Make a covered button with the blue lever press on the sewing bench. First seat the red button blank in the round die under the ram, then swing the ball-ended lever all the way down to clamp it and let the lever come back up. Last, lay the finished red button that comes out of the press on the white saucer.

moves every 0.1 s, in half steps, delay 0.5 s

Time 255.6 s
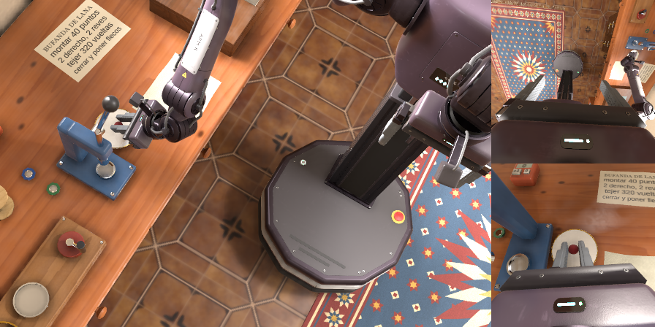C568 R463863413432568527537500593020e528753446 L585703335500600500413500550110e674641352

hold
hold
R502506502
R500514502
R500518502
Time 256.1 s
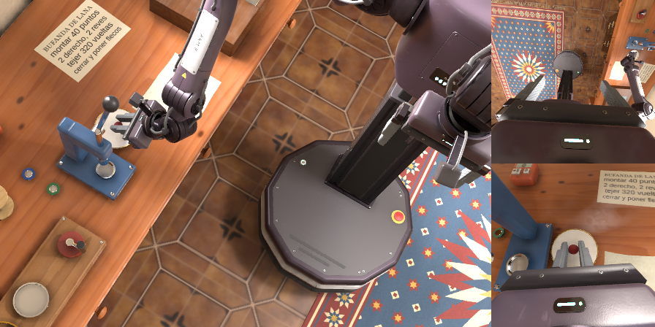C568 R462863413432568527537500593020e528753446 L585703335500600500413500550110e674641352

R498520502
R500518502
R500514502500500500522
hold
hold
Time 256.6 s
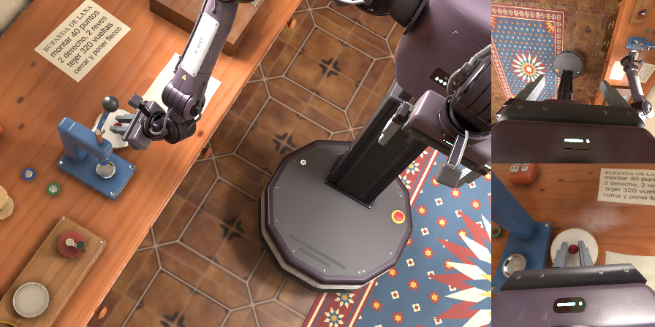C568 R462866413432568527537500593020e529755445 L585703335500600500413500550110e674641352

R504500501
hold
R504498499
hold
hold
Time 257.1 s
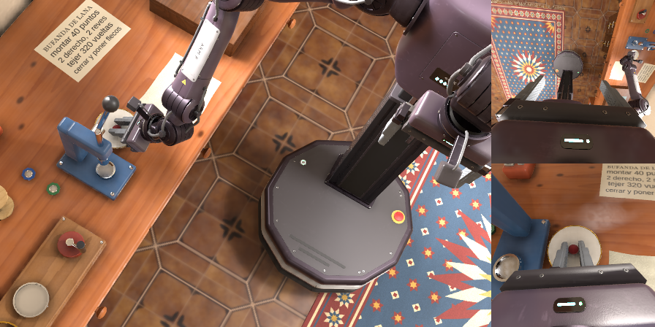C568 R461870413432568527537500593020e530758443 L585703335500600500413500550110e674641352

hold
R508482499
R513464496500500500518
R525450494e486472516
R538442488
R548436482
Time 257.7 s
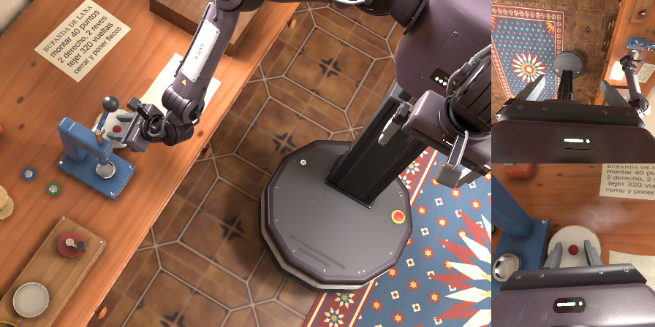C568 R461870413432568527537500593042e530758443 L585703335500600500413500550110e674641352

R554434481
R552440481
R544450485e510496523
R533466489e516506522
R523478494
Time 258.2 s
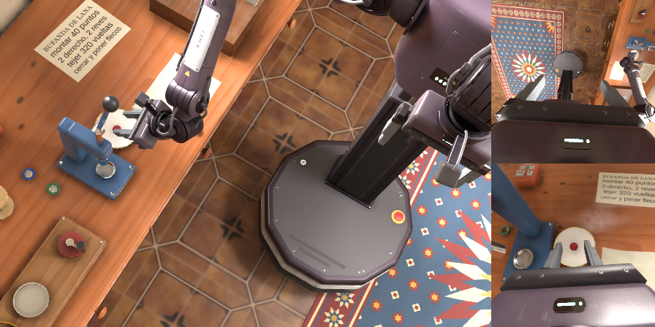C568 R467858411432568527537500593044e528751448 L585703335500600500413500550110e674641352

hold
R506498499
hold
hold
hold
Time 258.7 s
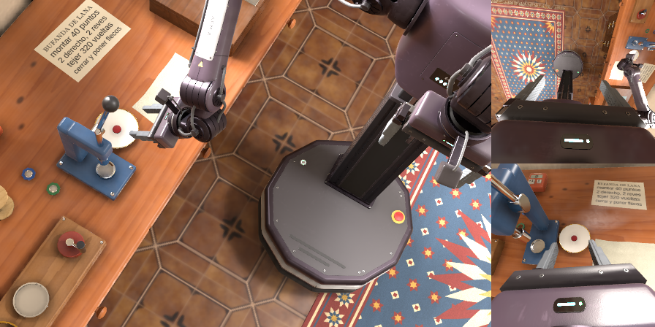C568 R478844407432568527537500593060e529747455 L585703335500600500413500550110e674641352

hold
hold
hold
hold
hold
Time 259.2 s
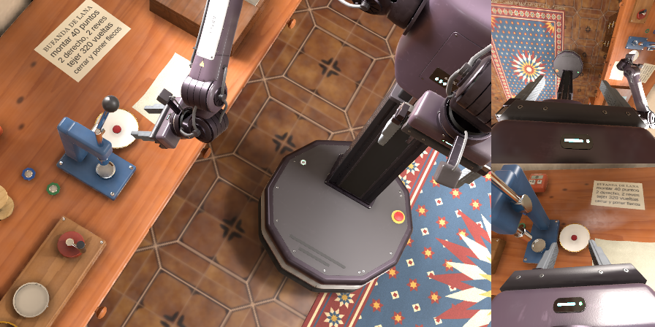C568 R478844406432568527537500593060e530747456 L585703335500600500413500550110e674641352

hold
hold
hold
hold
hold
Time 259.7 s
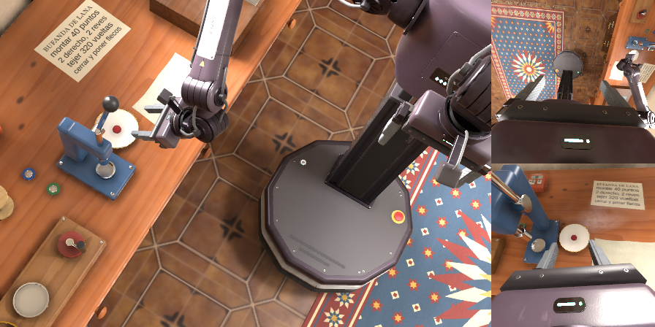C568 R478844406432568527537500593060e530747456 L585703335500600500413500550110e674641352

done
